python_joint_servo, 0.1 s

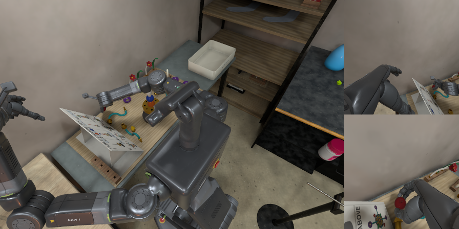R joints 86 7 -102 57 55 -68 122, 670 -36 972, 25 31 -92, 63 -77 -9, 26, tips 15 25 124, 24 66 125, 6 66 125, -10 43 56, -22 41 51. L joints 92 44 -31 91 74 -99 46, 503 249 1385, 16 -45 -88, -99 -3 -16, 96, tips 15 12 123, 23 -106 124, 6 -106 125, -10 -40 66, -22 -39 60. Torso joints 368. Base. Camera -155 250 1876, 39 -45 -80, -79 -61 -4
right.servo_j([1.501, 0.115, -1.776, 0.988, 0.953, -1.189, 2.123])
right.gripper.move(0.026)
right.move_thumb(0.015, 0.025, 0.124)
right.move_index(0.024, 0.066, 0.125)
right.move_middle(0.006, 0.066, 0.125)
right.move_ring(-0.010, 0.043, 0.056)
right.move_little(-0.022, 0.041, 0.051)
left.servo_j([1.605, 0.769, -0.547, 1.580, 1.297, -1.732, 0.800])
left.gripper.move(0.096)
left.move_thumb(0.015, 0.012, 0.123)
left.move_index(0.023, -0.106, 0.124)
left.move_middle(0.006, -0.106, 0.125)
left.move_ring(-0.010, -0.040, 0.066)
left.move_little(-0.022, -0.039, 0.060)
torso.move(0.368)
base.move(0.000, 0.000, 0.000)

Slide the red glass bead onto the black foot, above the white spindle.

right.servo_j([1.557, 0.322, -1.695, 1.263, 1.056, -1.207, 2.026])
right.gripper.move(0.011)
right.move_thumb(0.016, 0.039, 0.121)
right.move_index(0.023, 0.060, 0.124)
right.move_middle(0.006, 0.059, 0.123)
right.move_little(-0.021, 0.041, 0.052)
left.servo_j([1.604, 0.771, -0.547, 1.581, 1.297, -1.732, 0.799])
left.move_ring(-0.010, -0.040, 0.067)
left.move_little(-0.021, -0.039, 0.060)
